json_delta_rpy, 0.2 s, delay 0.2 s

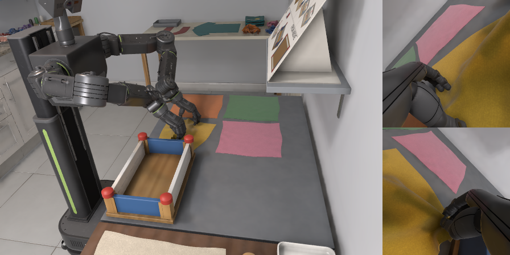R 503 -94 53, 0 0 -100, 100 -3 0, 0, tips 15 47 100, 18 56 105, 3 46 104, -10 47 102, -23 49 92. L 511 78 12, 2 0 -100, -100 3 -2, 54, tips 13 0 104, 17 -63 106, 3 -70 105, -11 -54 102, -24 -50 92. Base. Camera 829 -1072 713, -22 82 -52, 97 22 -7

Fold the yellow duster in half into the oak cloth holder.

{"left": {"grip": 0.22, "thumb": {"thumb_x": 2.0, "thumb_y": -23.7, "thumb_z": -3.9}, "index": {"index_x": 0.0, "index_y": 12.3, "index_z": -2.9}, "middle": {"middle_x": -0.2, "middle_y": 6.7, "middle_z": -1.0}, "ring": {"ring_x": 0.0, "ring_y": 1.2, "ring_z": 0.0}, "little": {"little_x": 0.9, "little_y": -7.5, "little_z": -1.0}}}
